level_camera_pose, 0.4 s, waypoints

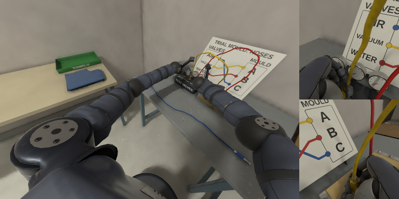R 430 433 509, 35 70 62, 90 -8 -42, 0, tips 21 41 106, 20 49 107, 7 45 63, -10 43 56, -22 42 51. L 324 420 660, 71 70 -6, -18 10 -98, 0, tips 19 -37 103, 19 -53 104, 7 -45 63, -10 -42 56, -22 -41 51. Base. Camera 507, 0 72 70, 100 0 0
R608608377535570562590492458000t500500500i500500500m500500500r500500500l500500500 L581605415571570494482510402000t500500500i500500500m500500500r500500500l500500500 B500500500

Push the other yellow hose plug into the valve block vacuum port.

R608609377535571561590492458011t496486501i498519501m500499508r500498506l501497508 L580606415570571493482508402000t503475487i505522485r500499500 B500500499
